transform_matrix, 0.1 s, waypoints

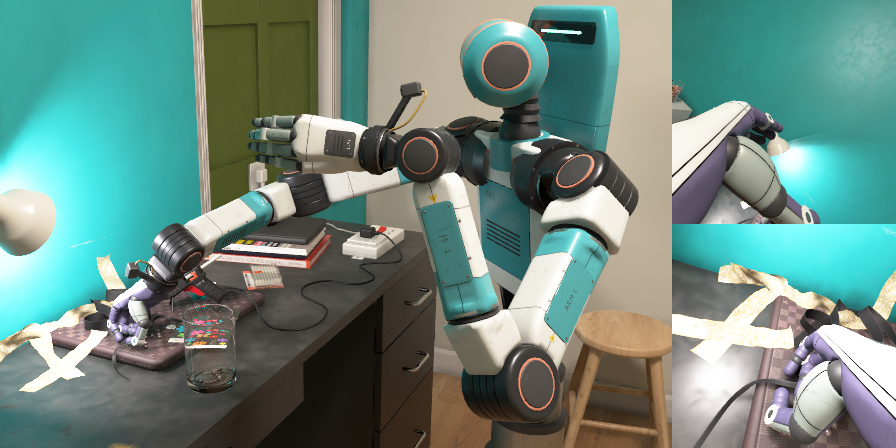R 739 -227 22, 21 27 -94, 50 -86 -14, 3, tips 17 32 104, 18 64 104, 6 36 87, -8 31 78, -18 32 70. L 495 78 461, 18 -97 -15, -97 -14 -22, 93, tips 15 10 122, 21 -103 119, 4 -105 123, -13 -106 119, -28 -101 98. Camera 792 1133 644, -31 -91 -28, -95 33 0
right matrix: 0.844 0.496 0.205 0.739 0.438 -0.857 0.271 -0.227 0.310 -0.138 -0.941 0.022; gripper: 0.003; thumb: 0.017 0.032 0.104; index: 0.018 0.064 0.104; middle: 0.006 0.036 0.087; ring: -0.008 0.031 0.078; little: -0.018 0.032 0.070
left matrix: -0.190 -0.966 0.175 0.495 -0.184 -0.140 -0.973 0.078 0.964 -0.217 -0.152 0.461; gripper: 0.093; thumb: 0.015 0.010 0.122; index: 0.021 -0.103 0.119; middle: 0.004 -0.105 0.123; ring: -0.013 -0.106 0.119; little: -0.028 -0.101 0.098

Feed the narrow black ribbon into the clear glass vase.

right matrix: 0.850 0.487 0.202 0.740 0.429 -0.861 0.272 -0.227 0.306 -0.145 -0.941 0.022; gripper: 0.000; thumb: 0.017 0.037 0.104; index: 0.018 0.060 0.103; ring: -0.008 0.031 0.077; little: -0.018 0.032 0.069
left matrix: -0.190 -0.966 0.176 0.495 -0.184 -0.141 -0.973 0.078 0.964 -0.217 -0.151 0.461
